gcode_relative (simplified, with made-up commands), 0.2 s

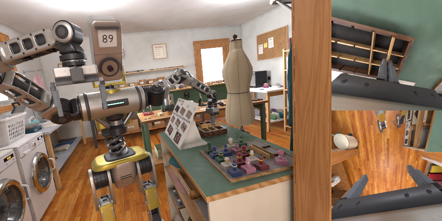R 378 -141 385, 0 0 -100, 0 100 0, 110. L -102 692 75, -1 -6 -100, 98 -21 0, 3. Base. Camera 991 -157 447, -90 41 -17, 43 90 -12

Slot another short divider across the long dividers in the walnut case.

T2 G91 G1 X-0.1 Y0.1 Z-3.3 A-0.5 B0.1 C0.5 S0.1
